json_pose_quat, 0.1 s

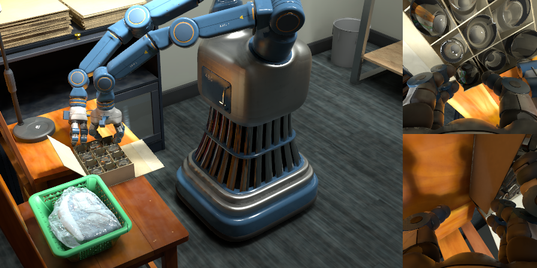R 677 -159 502, 38 52 -76, 5 81 58, 60, tips 0 -42 116, 15 41 117, -15 40 117. L 588 -86 523, 8 5 -100, 85 -53 5, 38, tips 0 30 116, 16 -31 118, -16 -29 117. Camera 1144 1306 1523, -47 -68 -56, -82 57 0
{"right": {"position": [0.677, -0.159, 0.502], "rotation": [0.179, 0.082, 0.935, 0.294], "gripper": 0.060, "thumb": [0.000, -0.042, 0.116], "index": [0.015, 0.041, 0.117], "middle": [-0.015, 0.040, 0.117]}, "left": {"position": [0.588, -0.086, 0.523], "rotation": [0.000, 0.873, 0.485, 0.047], "gripper": 0.038, "thumb": [0.000, 0.030, 0.116], "index": [0.016, -0.031, 0.118], "middle": [-0.016, -0.029, 0.117]}}

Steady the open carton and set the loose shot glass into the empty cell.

{"right": {"position": [0.677, -0.159, 0.500], "rotation": [0.179, 0.081, 0.937, 0.290], "gripper": 0.059, "thumb": [0.000, -0.043, 0.116], "index": [0.016, 0.037, 0.117], "middle": [-0.015, 0.041, 0.117]}, "left": {"position": [0.588, -0.086, 0.535], "gripper": 0.049, "thumb": [0.000, 0.039, 0.116], "index": [0.016, -0.038, 0.118], "middle": [-0.016, -0.037, 0.117]}}
